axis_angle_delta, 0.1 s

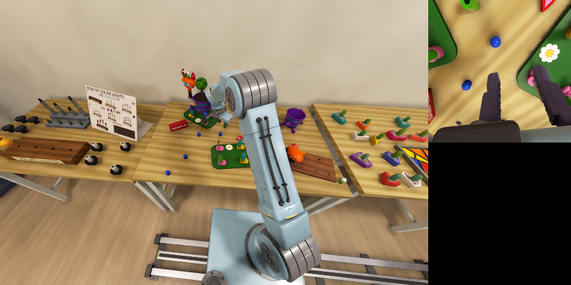R 616 215 143, 17 -12 -98, -60 -80 -1, 37. Base. Camera 16 192 692, 63 6 -78, 10 -100 0

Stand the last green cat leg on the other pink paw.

position: 5.0 0.2 -1.3; rotation: -0.42 -0.62 0.67 5.2
base: 0.0 0.0 0.0
